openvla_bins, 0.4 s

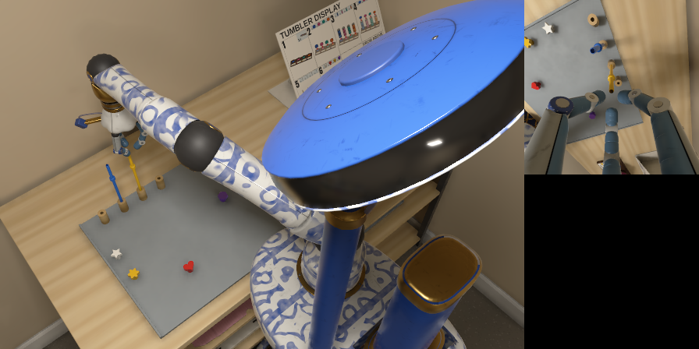R -342 -73 1338, 2 61 79, 21 -77 60, 20, tips 0 -18 146, 15 9 147, -15 9 147. Base. Camera 2084, -2 -62 -79

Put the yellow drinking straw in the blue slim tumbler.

128 128 128 128 128 128 35 128 128 128 128 128 128 128 128 128 128 136 128
